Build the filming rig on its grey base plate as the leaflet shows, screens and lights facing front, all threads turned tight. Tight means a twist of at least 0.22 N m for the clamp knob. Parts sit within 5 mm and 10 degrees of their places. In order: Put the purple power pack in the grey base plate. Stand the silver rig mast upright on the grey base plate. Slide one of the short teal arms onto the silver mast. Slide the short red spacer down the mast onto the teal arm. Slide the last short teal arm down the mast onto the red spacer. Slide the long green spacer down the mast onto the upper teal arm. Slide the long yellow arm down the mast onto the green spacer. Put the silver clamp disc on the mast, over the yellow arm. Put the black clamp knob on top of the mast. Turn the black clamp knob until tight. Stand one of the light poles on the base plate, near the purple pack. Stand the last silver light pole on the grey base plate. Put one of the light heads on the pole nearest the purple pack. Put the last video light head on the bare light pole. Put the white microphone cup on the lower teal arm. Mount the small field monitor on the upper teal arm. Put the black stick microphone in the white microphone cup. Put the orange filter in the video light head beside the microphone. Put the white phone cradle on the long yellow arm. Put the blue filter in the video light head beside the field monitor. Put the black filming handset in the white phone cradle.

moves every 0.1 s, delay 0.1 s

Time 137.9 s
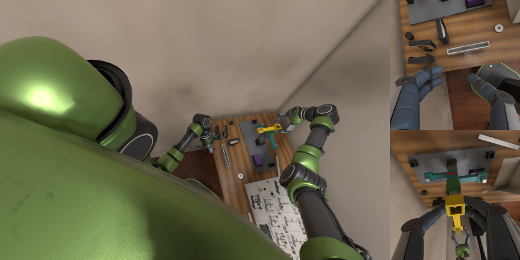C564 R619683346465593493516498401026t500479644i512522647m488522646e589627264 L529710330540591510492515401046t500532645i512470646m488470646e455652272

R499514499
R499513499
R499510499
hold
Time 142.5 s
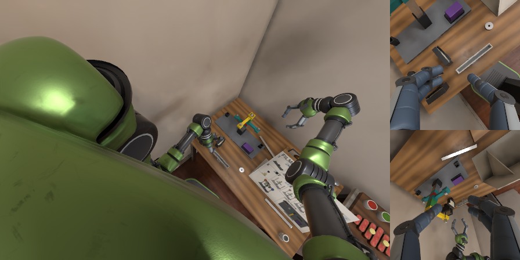C564 R624666347465593492516497401048t500467645i512532647m488532647e592623267 L529710330540591510492515401046t500532645i512470646m488470646e455652272

hold
hold
Rt500498501i500502500m500502500
Rt500488504i500512503m500512503
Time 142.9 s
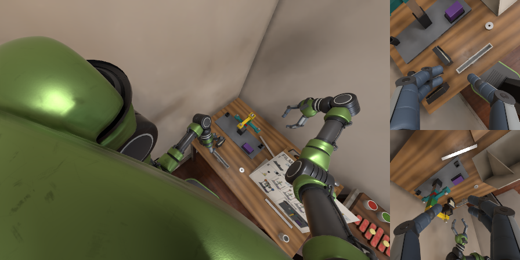C564 R624666347465593492516497401048t500467645i512532647m488532647e592623267 L529710330540591510492515401046t500532645i512470646m488470646e455652272

Rt500473504i500523503m500522503
Rt500466501i500535501m500535501
Rt500469497i500532497m500532497
hold
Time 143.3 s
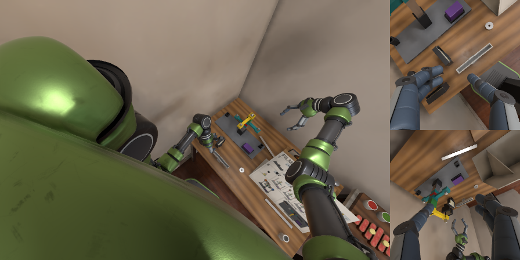C564 R624666347465593492516497401092t500444649i512553650m488552650e592623267 L529710330540591510492515401046t500532645i512470646m488470646e455652272

hold
hold
hold
R490505494t500508500i500492500m500491500 L501500498502503499500
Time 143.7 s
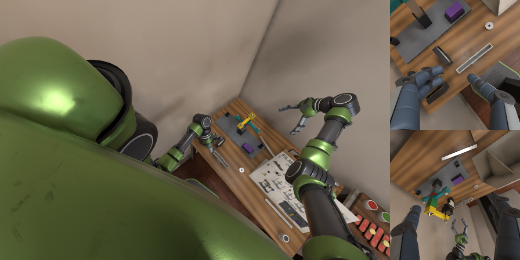C564 R624666347465593492516497401126t500425646i512573647m488573647e592623267 L529710330540591510492515401046t500532645i512470646m488470646e455652272

R480512488t500512500i500488500m500488500 L502501495504507498500
R468521480i500488500m500488500 L504502493507511496500
R461527475t500510499i500489499m500489499 L505502491508514495500
R457533471t500510500i500489500m500489500 L506502490510516494500
